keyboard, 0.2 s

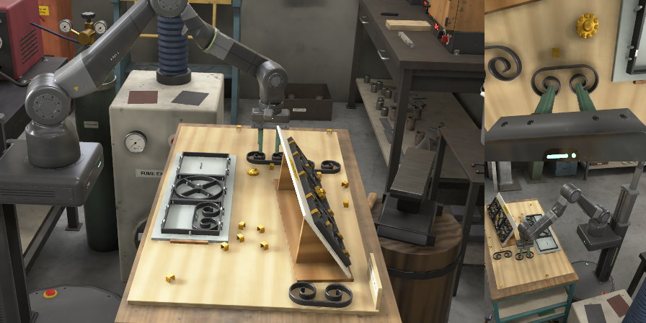R 101 810 1737, 0 100 -1, -100 0 4, 38. Base. Camera 858, 1 44 90, 100 -3 0

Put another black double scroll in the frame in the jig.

> f4
